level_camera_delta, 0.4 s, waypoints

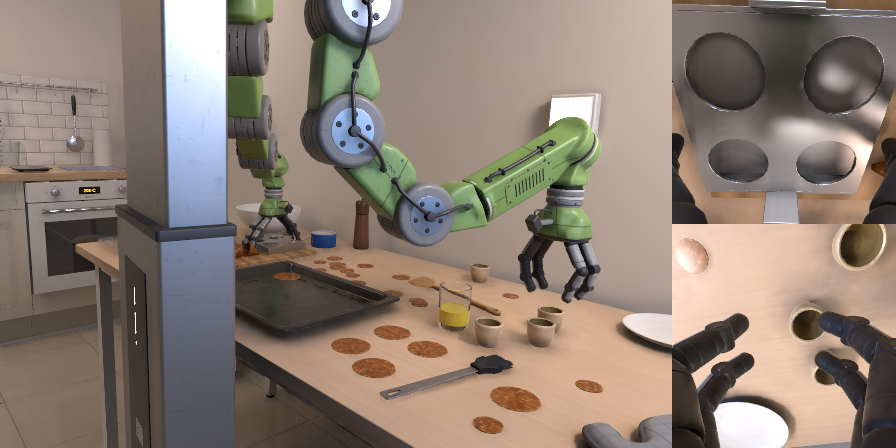R 397 251 872, 0 100 1, -55 -1 83, 53, tips 18 -34 146, 18 34 147, -18 34 147, -18 -34 147. L -194 345 1626, 1 100 -1, -73 0 -68, 126, tips 18 90 136, 18 -90 136, -18 -90 136, -18 90 136. Base. Camera 372, 1 17 99, 100 -3 0

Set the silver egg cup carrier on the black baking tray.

R500500500500500500501t500499501i500500500m500500500r500500500 L500502500501500500500t500496504i500505504m500505504r500495504
